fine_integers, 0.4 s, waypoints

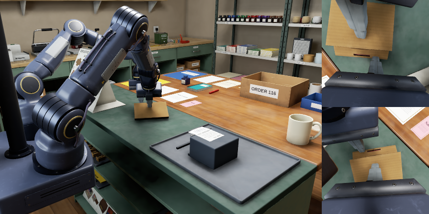R 554 71 57, 29 40 -87, 82 -58 0, 0. L 559 153 39, -6 -10 -99, -86 51 0, 0. Base. Camera -141 -934 481, 57 75 -34, 79 -61 -2
55376,7059,5653,-25122,-12987,-6709,0,55949,15291,3866,15031,-26466,849,0,0,0,0

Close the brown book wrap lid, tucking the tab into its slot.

55165,5961,7153,-24509,-13816,-6565,0,55859,15356,3293,15012,-26467,785,33,2,20,2
